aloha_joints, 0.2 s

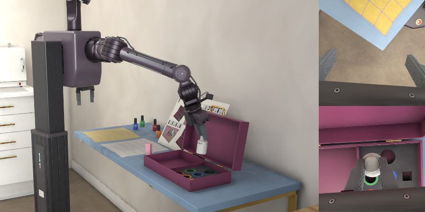R joints 82 125 -104 81 -50 18 65, 179 -734 174, 37 -9 -92, -23 -97 0, 23. L joints 114 75 -129 139 -75 -8 76, 296 269 181, 0 0 -100, -96 -27 0, 110. Torso joints 813. Base. Camera -1158 -1817 607, 70 70 -18, 71 -71 0
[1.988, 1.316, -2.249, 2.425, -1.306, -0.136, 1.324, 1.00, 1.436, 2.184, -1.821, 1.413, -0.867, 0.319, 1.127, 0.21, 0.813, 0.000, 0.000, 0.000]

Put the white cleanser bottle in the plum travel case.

[1.989, 1.315, -2.248, 2.425, -1.307, -0.134, 1.324, 1.00, 1.523, 2.233, -1.865, 1.448, -0.803, 0.185, 1.345, 0.00, 0.813, 0.000, 0.000, 0.000]
